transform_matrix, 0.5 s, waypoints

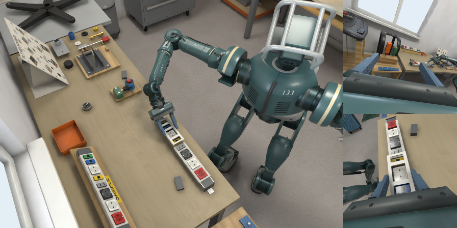R 383 -334 823, 30 66 -69, 91 -41 0, 58. L 351 438 1037, 71 -70 -7, -69 -71 15, 110. Base. Camera 993 107 1893, -51 -36 -78, -56 83 -2
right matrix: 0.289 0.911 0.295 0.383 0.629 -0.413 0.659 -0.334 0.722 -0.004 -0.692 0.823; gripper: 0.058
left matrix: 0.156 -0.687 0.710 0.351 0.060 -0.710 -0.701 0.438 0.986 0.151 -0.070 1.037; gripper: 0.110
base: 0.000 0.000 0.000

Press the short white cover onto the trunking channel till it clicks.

right matrix: 0.289 0.910 0.296 0.383 0.629 -0.414 0.658 -0.334 0.721 -0.004 -0.693 0.807; gripper: 0.052
base: 0.000 0.000 0.001
